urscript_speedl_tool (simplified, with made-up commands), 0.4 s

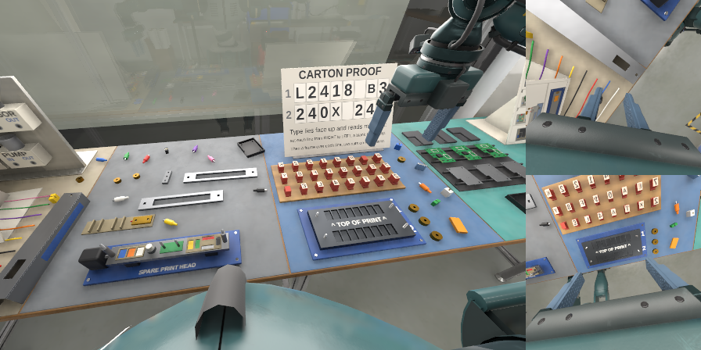R 264 224 330, 0 100 0, 99 0 14, 110. L -578 366 160, 1 100 -1, 44 -1 -90, 39. Base. Head -8 45. Camera 1299, 0 71 71, 100 0 0

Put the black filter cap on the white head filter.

right: speedl(in_tool([0.000, 0.000, 0.000, 0.00, 0.00, 0.00]), a=5)
right: rq_move(0)
left: speedl(in_tool([-0.181, -0.055, 0.132, 0.00, 0.00, -0.17]), a=5)
left: rq_move(165)
set_base([0.000, 0.000, 0.000])
set_head([0.00, 0.00])
